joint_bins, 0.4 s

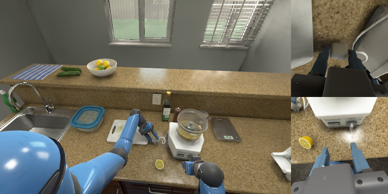R joints -24 -1 130 0 -99 0, 458 -49 1062, 46 20 -86, 40 -91 0, 50. L joints 14 32 58 40 -103 9, 588 195 955, -7 -67 -74, 33 -72 61, 46. Torso joints 783. Base. Head 25 38. Camera 108 37 1722, 71 33 -62, 42 -91 0

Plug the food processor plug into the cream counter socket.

128 128 128 128 128 128 135 128 128 128 128 128 128 102 128 128 128 128 128 128
